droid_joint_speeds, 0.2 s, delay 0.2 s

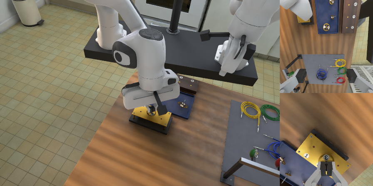R joints -17 36 49 116 -51 33 -144, 598 -23 894, 23 13 -97, 50 -87 0, 2. L joints -5 -18 24 137 13 55 89, 493 185 1071, 5 -9 -99, -97 22 -7, 80. Camera 1030 1 1497, -63 -10 -77, -21 98 4

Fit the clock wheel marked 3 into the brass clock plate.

[0.02, 0.02, -0.03, 0.00, -0.03, -0.02, 0.02, 1.00, 0.00, 0.00, 0.00, 0.00, 0.00, 0.00, 0.00, 0.00]
